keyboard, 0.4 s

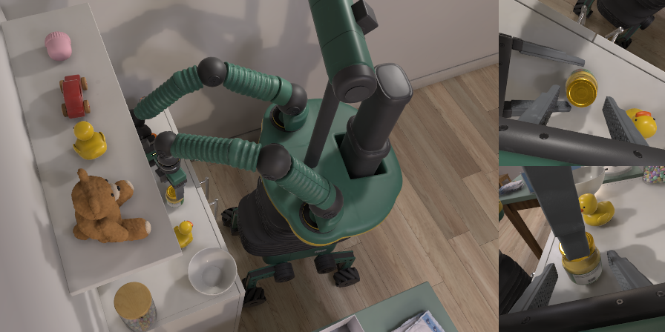R -165 1520 783, 49 50 -72, -83 1 -56, 77. L -153 1465 762, 0 100 0, 61 0 -80, 67. Base. Camera 2361, 6 86 50, 100 -6 0

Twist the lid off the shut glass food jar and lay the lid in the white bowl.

R> d13 f15 s19 L> f21 w1
